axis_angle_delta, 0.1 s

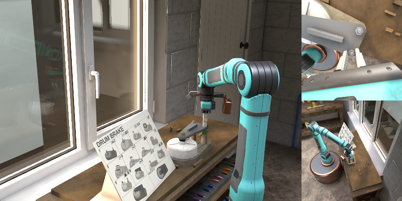R 419 -357 870, -1 0 -100, 50 -87 -1, 23. Base. Camera -388 1252 1564, 55 -78 -31, -82 -58 1

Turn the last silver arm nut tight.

position: 0.1 0.0 0.0; rotation: 0.01 -0.01 1.00 36.5
base: 0.0 0.0 0.0
